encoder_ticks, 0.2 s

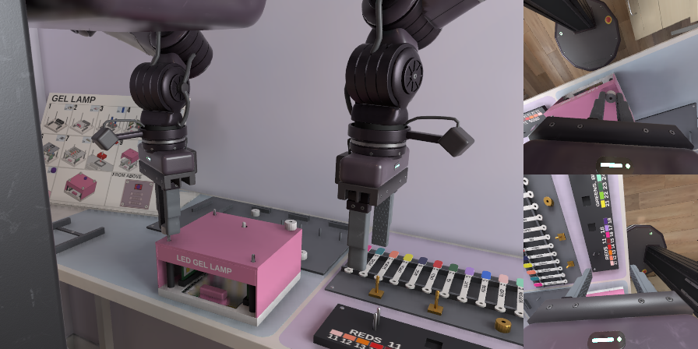R joints 88 43 -126 130 -60 -24 75, 275 -161 143, 0 0 -100, -99 -10 0, 70. L joints 59 45 -108 132 -72 -43 154, 208 141 117, 1 -1 -100, 31 95 -1, 19. Torso joints 860. Base. Camera -205 -376 375, 75 61 -27, 63 -78 1
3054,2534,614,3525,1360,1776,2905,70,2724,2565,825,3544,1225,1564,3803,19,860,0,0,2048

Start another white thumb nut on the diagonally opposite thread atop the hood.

3053,2534,614,3525,1360,1775,2905,70,2717,2569,821,3535,1242,1558,3782,0,860,0,0,2048
